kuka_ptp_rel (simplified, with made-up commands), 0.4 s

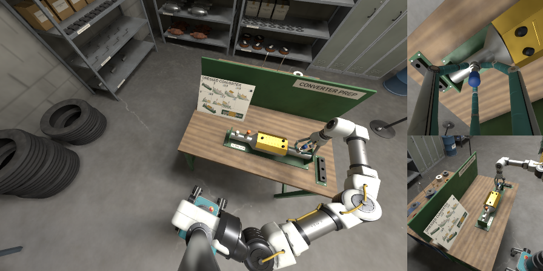R joints 111 48 -118 52 -72 86 148, 671 -434 132, 0 0 -100, 84 54 0, 35, tips 0 -24 200, 21 11 200, -20 12 199. Torso joints 306. Base. Camera 98 17 991, 41 19 -89, 41 -91 -1

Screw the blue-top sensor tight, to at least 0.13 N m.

PTP_REL {A1 2.27, A2 -0.59, A3 0.40, A4 -1.00, A5 -0.03, A6 2.85, A7 -0.32}
GRIP(35.2)
